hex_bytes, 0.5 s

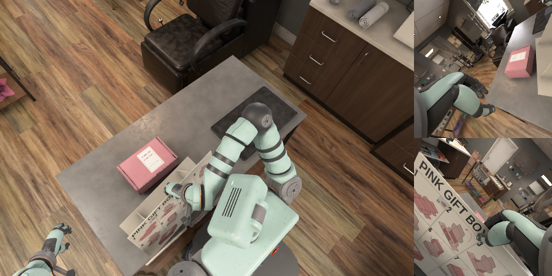R -78 944 256, -7 100 0, -81 -6 58, 0, tips 12 41 103, 18 51 104, 5 50 104. L -402 911 109, -2 99 17, 14 17 -98, 24, tips 12 -21 105, 18 -58 105, 4 -58 105. Base. Camera 1252, 4 89 46, 100 -4 0

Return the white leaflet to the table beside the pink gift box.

81989F9368007B197FFFF80D7FB802800800800800800800800800800800800800B27800800800800800800800800800800800800
